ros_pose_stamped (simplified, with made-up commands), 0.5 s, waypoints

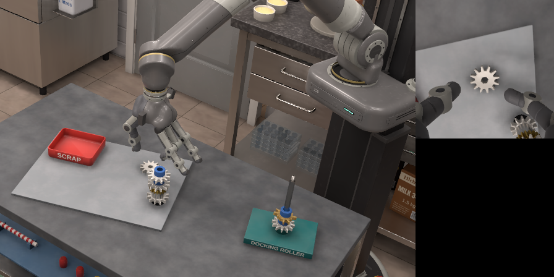R 646 -160 68, 0 0 -100, -38 93 0, 63, tips 0 -48 174, 30 124 157, 0 38 167, -30 121 161. Camera 1533 1015 1154, -56 -60 -57, -78 62 10
pose: {position: {x: 0.6465, y: -0.1604, z: 0.0680}, orientation: {x: 0.192, y: -0.981, z: 0.000, w: 0.001}}
gripper: {position: 0.0634}
thumb: {thumb_x: 0.0000, thumb_y: -0.0485, thumb_z: 0.1742}
index: {index_x: 0.0303, index_y: 0.1244, index_z: 0.1571}
middle: {middle_x: 0.0000, middle_y: 0.0382, middle_z: 0.1667}
ring: {ring_x: -0.0303, ring_y: 0.1205, ring_z: 0.1607}

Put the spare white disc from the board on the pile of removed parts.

pose: {position: {x: 0.6467, y: -0.1603, z: 0.0603}, orientation: {x: 0.192, y: -0.981, z: 0.000, w: 0.000}}
gripper: {position: 0.0530}
thumb: {thumb_x: 0.0000, thumb_y: -0.0409, thumb_z: 0.1679}
index: {index_x: 0.0303, index_y: 0.1236, index_z: 0.1581}
middle: {middle_x: 0.0000, middle_y: 0.0345, middle_z: 0.1642}
ring: {ring_x: -0.0303, ring_y: 0.1245, ring_z: 0.1567}
